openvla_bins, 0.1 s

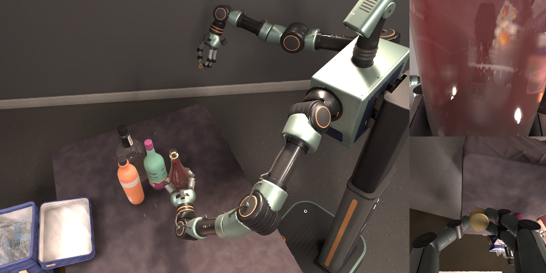R -11 -330 1597, -38 80 47, 55 61 -58, 19, tips 0 -19 144, 12 18 146, -12 18 146. L -98 135 1346, -18 -77 61, -98 19 -6, 24, tips 0 25 142, 12 -16 143, -12 -16 143. Camera 1235, -7 -67 -74

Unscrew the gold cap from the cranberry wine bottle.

125 131 129 126 129 132 9 128 128 128 128 128 128 128 128 128 112 138 125 124 121 119 18 128 128 128 128 128 128 128 128 128
